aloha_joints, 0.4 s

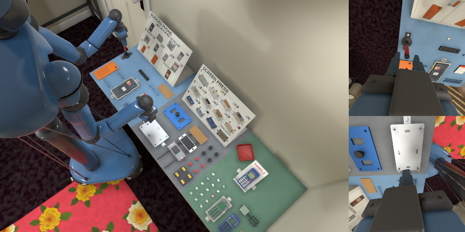R joints 12 -12 126 0 -112 69, 367 -271 136, 0 0 -100, -99 -15 1, 0. L joints 10 17 94 0 -110 -10, 553 294 146, 0 0 -100, 0 -100 0, 36. Torso joints 792. Base. Camera 151 -775 1407, 25 31 -92, 79 -62 0
[0.176, 0.297, 1.640, 0.005, -1.916, -0.176, 0.39, 0.208, -0.217, 2.191, -0.001, -1.954, 1.209, 0.00, 0.792, 0.000, 0.000, 0.000]

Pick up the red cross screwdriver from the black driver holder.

[0.175, 0.280, 1.520, 0.004, -1.778, -0.175, 0.39, 0.208, -0.217, 2.191, -0.001, -1.954, 1.209, 0.00, 0.792, 0.000, 0.000, 0.000]
